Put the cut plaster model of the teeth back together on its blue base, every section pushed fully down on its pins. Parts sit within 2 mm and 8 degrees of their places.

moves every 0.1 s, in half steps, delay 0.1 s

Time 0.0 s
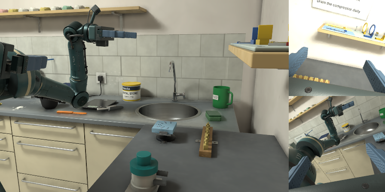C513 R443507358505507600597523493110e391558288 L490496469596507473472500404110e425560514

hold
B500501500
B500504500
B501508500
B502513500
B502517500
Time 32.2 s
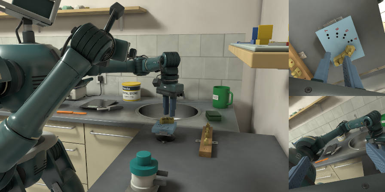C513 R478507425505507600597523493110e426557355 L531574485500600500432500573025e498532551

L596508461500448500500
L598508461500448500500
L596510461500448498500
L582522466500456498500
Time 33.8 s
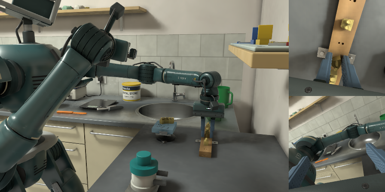C513 R478507425505507600597523493110e426557355 L561591474500600500403500526016e504537522

hold
L500498500
L500488500
L500474500
L500460502
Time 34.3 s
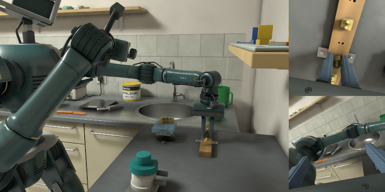C513 R478507425505507600597523493110e426557355 L561589474500600500403500526015e504535522

L500450502
L484440505
L464432510
L439448519
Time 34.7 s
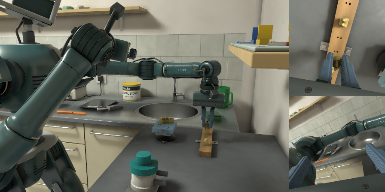C513 R478507425505507600597523493110e426557355 L558578474500600500403500526015e504530527

L415472526502500500500
L403490531
L401494529
L401494529
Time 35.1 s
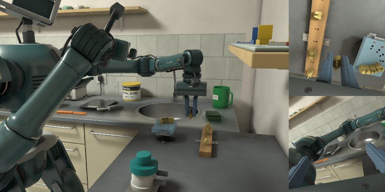C513 R478507425505507600597523493110e426557355 L543572478501600500403501526015e502531540

L405494529
L415498524
L431504519
L455516512
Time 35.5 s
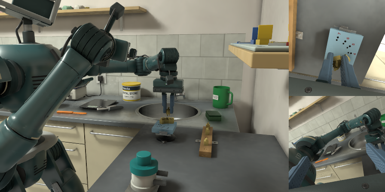C513 R478507425505507600597523493110e426557355 L522570484501600500403501526015e497532552

L478530505
L494536500
L500534500e496508506
L500522500e498498504
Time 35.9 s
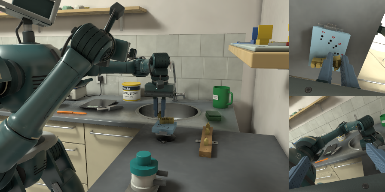C513 R478507425505507600597523493110e426557355 L516577485500600500403500526015e495534556

L500508500e500498500
hold
hold
hold
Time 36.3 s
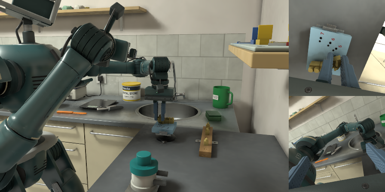C513 R478507425505507600597523493110e426558355 L516579485500600500403500526015e495534556

hold
L500502502
L500506502
L500508500
L500510498
L500510498
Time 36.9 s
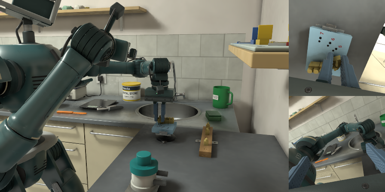C513 R478507425505507600597523493110e426558355 L516580485500600500403500526015e495535556

L500510500
L500510500
L500512500
L500512500
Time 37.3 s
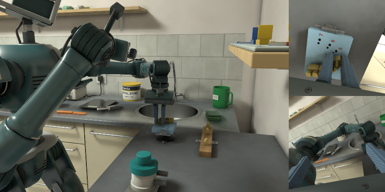C513 R478507425505507600597523493110e426558355 L516582485500600500403500526015e495535557

L500512500
L500500500
hold
hold
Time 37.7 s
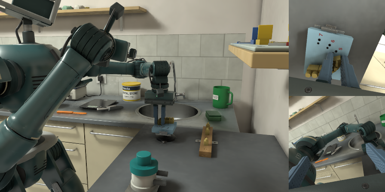C513 R478507425505507600597523493110e426558355 L516582485500600500403500526015e495535557

hold
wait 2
L500500500500500500510
hold
hold
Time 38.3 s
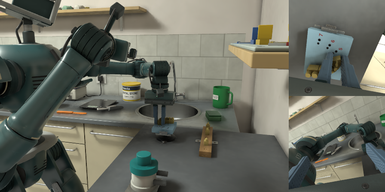C513 R478507425505507600597523493110e426558355 L516582485500600500403500526025e495535557

hold
hold
L500486500
L500468502
L512460503
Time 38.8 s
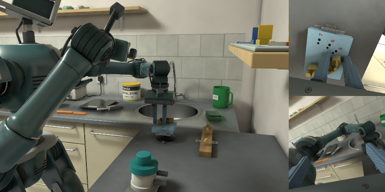C513 R478507425505507600597523493110e426558355 L516580485500600500403500526025e495534556

L530462507
L555476513
L579494518
L591506524
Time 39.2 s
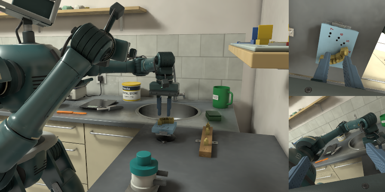C513 R478507425505507600597523493110e426558355 L525574488500600500403500526025e496532555

L595508523
L597506523
L595506521
L597508523
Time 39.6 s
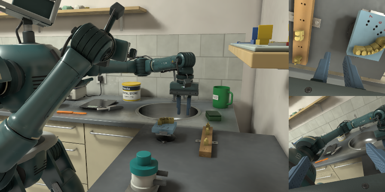C513 R478507425506507600597523493110e426558355 L546575494499600500403499526025e499532549

L597508523
L583522520500500498500
L565540515
L540550508
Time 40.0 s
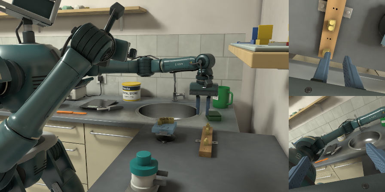C513 R478507425506507600597523493110e426558355 L564579499499600500403499526025e502532538

L516552501
L502546498
L500538500
L500524500
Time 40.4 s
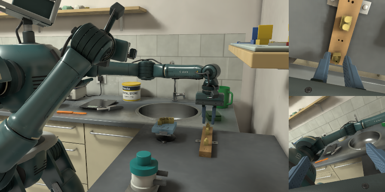C513 R478507425505507600597523493110e426557355 L568589500500600500403500526025e502536536

L500510500
hold
hold
L500500500498500500474
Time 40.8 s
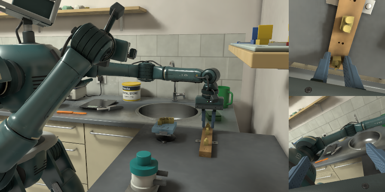C513 R478507425505507600597523493110e426558355 L568591500500600501403500526025e502536536

hold
L500500500500500500500
hold
hold
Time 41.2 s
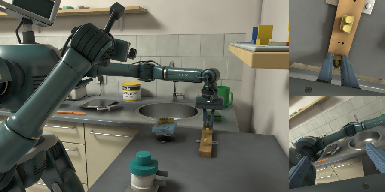C513 R478507425505507600597523493110e426558355 L568591500500600500403500526015e502536536

hold
L500496500
L500482500
L500464500
L500450502
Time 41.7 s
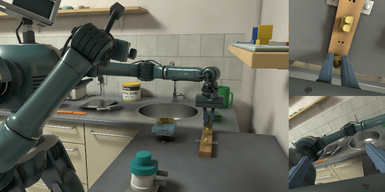C513 R478507425505507600597523493110e426558355 L568587500500600500403500526015e502535536

L492440498500496500500
L467434490500486500500
L441440481500476500500
L417462474500464502500
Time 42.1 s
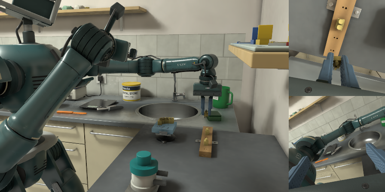C513 R478507425505507600597523493110e426558355 L563575498501600500402501518015e502531539

L402484469502454502500
L398494465500452502500
L396494465500452502500
L394496465500452502500
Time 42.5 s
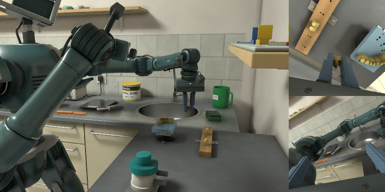C513 R478507425505507600597523493110e426558355 L540571489501600500402501481015e498531550

L400496467500454502500
L412498470500460502500e498500504
L429506475500466502500e500498500
L455520484500480502500
